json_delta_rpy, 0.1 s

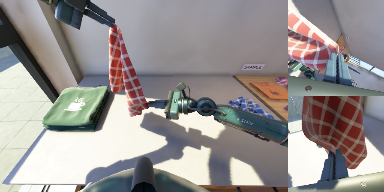R 455 -33 987, 34 90 -29, 94 -31 13, 2. L 507 103 1284, 50 -69 -53, 32 -42 85, 2. Base. Head 0 41. Camera 113 0 1334, 75 0 -66, 0 -100 0

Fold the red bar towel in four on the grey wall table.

{"right": {"position": {"x": 0.7, "y": -11.4, "z": 7.8}, "rotation": {"roll": -3.4, "pitch": -0.2, "yaw": -0.6}, "grip": 0.00}, "left": {"position": {"x": -1.1, "y": 5.8, "z": -2.0}, "rotation": {"roll": 0.1, "pitch": 0.2, "yaw": 1.7}}}
